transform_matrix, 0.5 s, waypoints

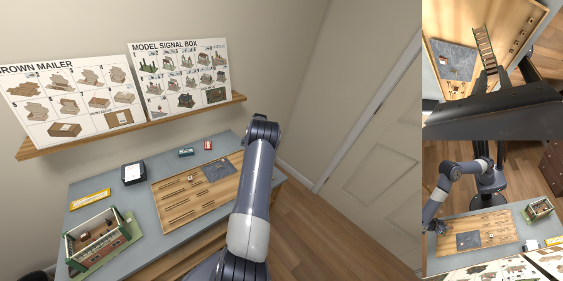R 455 -379 130, -18 31 -94, -84 -54 -2, 27. Base. Camera 16 109 755, 68 -39 -62, -50 -87 0
matrix: 0.514 -0.840 -0.175 0.455 -0.781 -0.543 0.308 -0.379 -0.354 -0.022 -0.935 0.130; gripper: 0.027
base: 0.000 0.000 0.000

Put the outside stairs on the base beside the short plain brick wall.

matrix: 0.894 -0.434 -0.113 0.460 -0.387 -0.874 0.295 -0.290 -0.227 -0.219 -0.949 0.130; gripper: 0.019
